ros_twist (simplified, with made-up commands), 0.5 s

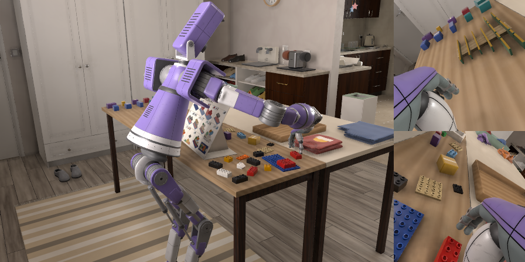R 540 -291 848, 0 0 -100, 31 95 0, 78, tips 15 0 124, 24 93 125, 6 94 125, -10 40 66. L 378 701 888, 0 0 -100, 21 -98 0, 96, tips 15 12 123, 21 -106 124, 4 -106 125, -13 -107 122. Base. Camera -784 -1494 1498, 50 81 -30, 85 -53 -3

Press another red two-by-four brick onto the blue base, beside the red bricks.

right_twist: {linear: {x: 0.001, y: 0.000, z: -0.033}, angular: {x: 0.00, y: 0.00, z: 0.00}}
right_gripper: {position: 0.078}
right_thumb: {thumb_x: 0.000, thumb_y: 0.000, thumb_z: 0.000}
right_index: {index_x: 0.000, index_y: 0.000, index_z: 0.000}
right_middle: {middle_x: 0.000, middle_y: 0.000, middle_z: 0.000}
right_ring: {ring_x: 0.000, ring_y: 0.000, ring_z: 0.000}
left_twist: {linear: {x: 0.000, y: 0.000, z: 0.000}, angular: {x: 0.00, y: 0.00, z: 0.00}}
left_gripper: {position: 0.096}
left_thumb: {thumb_x: 0.000, thumb_y: 0.000, thumb_z: 0.000}
left_index: {index_x: 0.000, index_y: 0.000, index_z: 0.000}
left_middle: {middle_x: 0.000, middle_y: 0.000, middle_z: 0.000}
left_ring: {ring_x: 0.000, ring_y: 0.000, ring_z: 0.000}
cmd_vel: {linear: {x: 0.000, y: 0.000}, angular: {z: 0.000}}
